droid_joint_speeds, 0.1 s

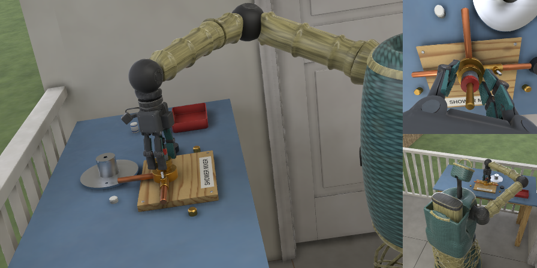R joints 109 24 82 98 107 87 -103, 711 53 80, 0 0 -100, -7 -100 0, 54. Torso joints 440. Base. Camera 163 1272 702, 30 -87 -39, -95 -27 -15

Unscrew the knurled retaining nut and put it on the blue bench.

[0.18, -0.03, -0.23, 0.04, 0.07, -0.17, 1.96, 0.52, 0.000, 0.000, 0.000, 0.00]
